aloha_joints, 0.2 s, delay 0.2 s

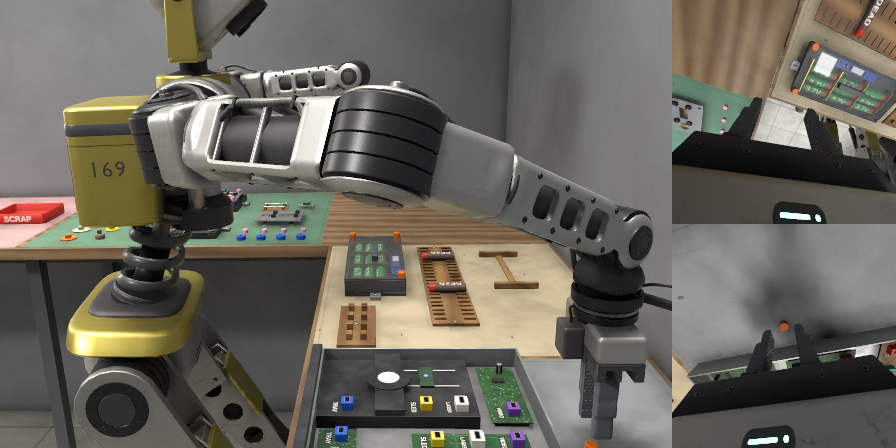R joints 99 52 -122 82 -81 66 -146, 492 -342 45, 0 0 -100, -13 -99 0, 30. L joints 88 97 -82 119 93 -96 23, 307 428 172, 0 0 -100, 1 -100 0, 60. Torso joints 375. Base. Camera 177 -937 449, 6 96 -27, 100 -7 -3
[1.534, 1.686, -1.424, 2.081, 1.628, -1.668, 0.404, 0.55, 1.722, 0.899, -2.130, 1.433, -1.406, 1.150, -2.542, 0.27, 0.375, 0.000, 0.000, 0.000]

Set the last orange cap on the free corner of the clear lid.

[1.533, 1.686, -1.424, 2.081, 1.628, -1.667, 0.403, 0.55, 1.654, 0.878, -2.132, 1.399, -1.421, 1.093, -2.545, 0.27, 0.375, 0.000, 0.000, 0.000]
